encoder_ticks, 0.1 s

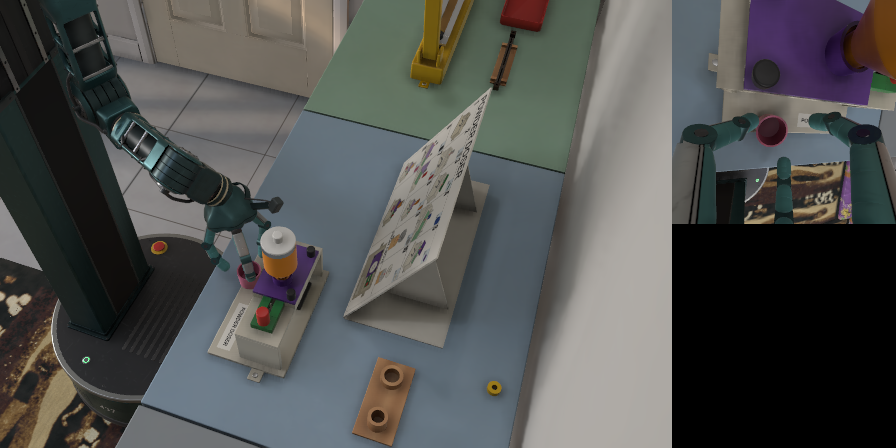R joints 29 -6 108 35 -87 76, 405 -123 75, 30 -26 -92, -37 -92 14, 67, tips 0 -42 153, 36 21 152, -36 21 153. Torso joints 744. Base. Camera 828 -781 1159, -21 58 -78, 94 35 0
2378,1978,3274,2441,1060,2910,67,0,-42,153,36,21,152,-36,21,153,744,0,0,2048

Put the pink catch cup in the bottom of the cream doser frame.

2424,1917,3307,2500,1076,2771,67,0,-43,152,35,20,152,-36,21,153,744,0,0,2048
